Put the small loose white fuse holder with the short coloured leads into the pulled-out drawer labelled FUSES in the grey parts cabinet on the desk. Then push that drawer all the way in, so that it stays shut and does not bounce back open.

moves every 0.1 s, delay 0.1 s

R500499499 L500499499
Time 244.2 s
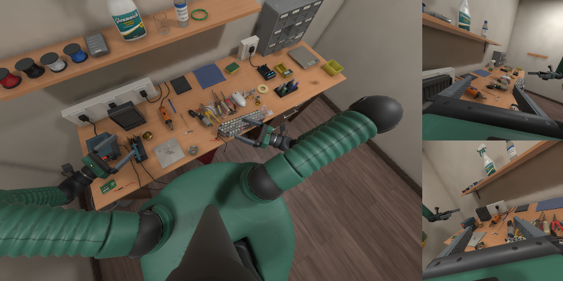C569 R536659328410508542543520588110e602576294 L407646303561512579579503439110e393566237

B499497503
B498490511
B495480523
B493470534
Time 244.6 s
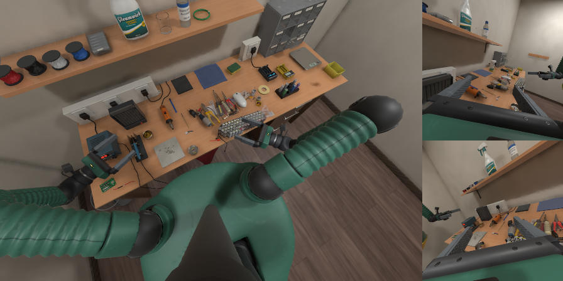C569 R537659328410509542543519588110e603576294 L408647303561511579579503439110e394566238

L507496500 B491462543
B490454552
B489447560
R502499500 B489442566
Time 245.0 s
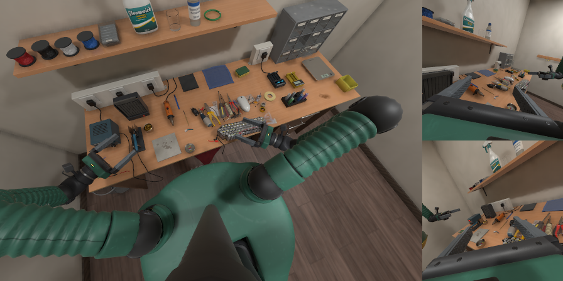C569 R538659329410508542543520588110e602576293 L408646303561512579579503439110e392565240

B488439570
B488437573
B488436574
B488436573
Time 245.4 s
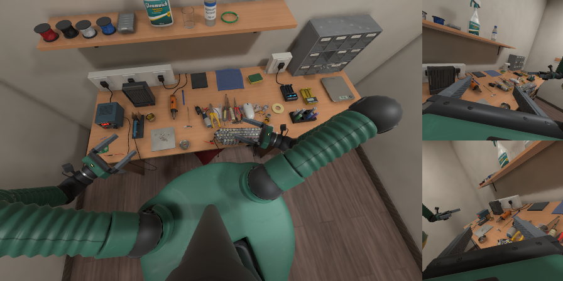C569 R537659328410508542543520588110e601576292 L407646303561512579579503439110e390566241

B488439570
B489443566
B490448560
B490455552
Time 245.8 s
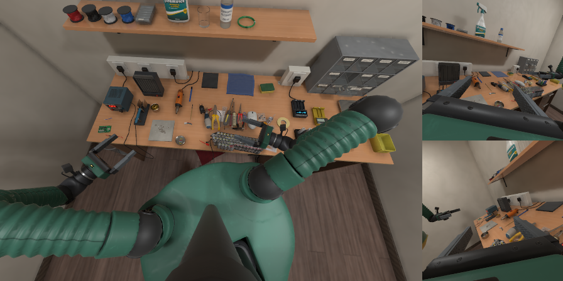C569 R536659328410508542543520588110e599576292 L406646303561512579579503439110e389566240

B491463543
B494471533
B496480522
B498491511
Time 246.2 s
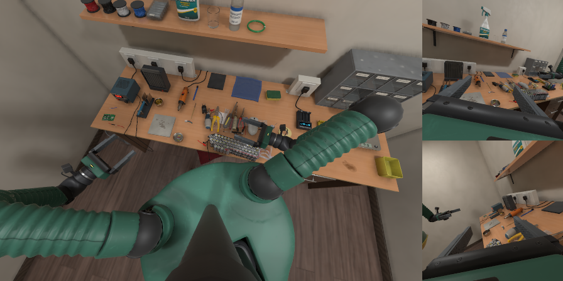C569 R535659328410508542543520588110e599575294 L406646302561512579579503439110e391566237

hold
hold
hold
hold
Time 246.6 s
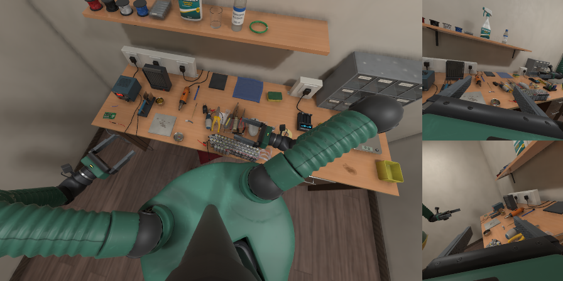C569 R536659328410508542543520588110e601575294 L406646302561512579579503439110e392566237

hold
R493502504500499498460
R481504510500497495460 L500499499
R468507517500496491460
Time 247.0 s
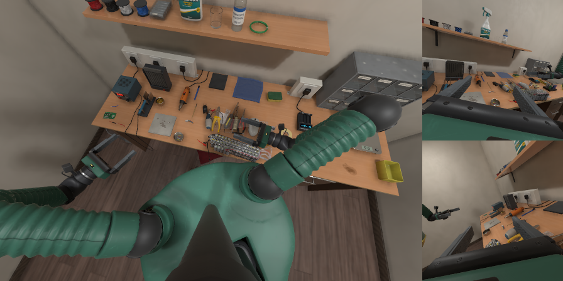C569 R533660329409510541542519589096e601575295 L407646303561512579579503439110e393566237

R459510522499495488460
R454511524499493486466
R454512524499493485500
R455512524500493483500
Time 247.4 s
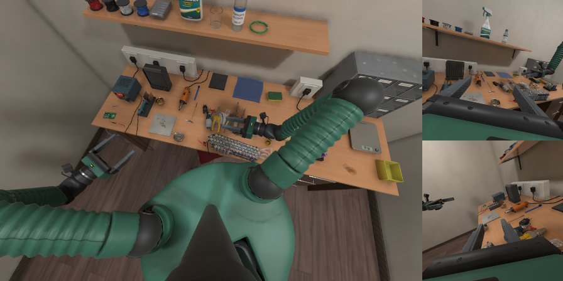C569 R514666340409529531536512593040e587570306 L407646302561512579579503439110e393566237

R456512524500493482500
R458512523499492482500
R461511522499492482500
R465510520500492482500
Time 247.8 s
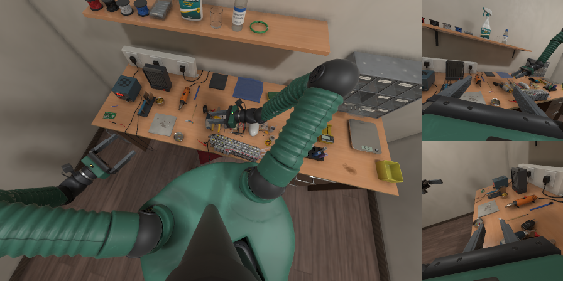C569 R498671349415549521527506596040e573565311 L407646302561512579579503439110e393566237

R469509518500492482500
R474508515499492482500
R478507514500493483500
R479508513500493483500
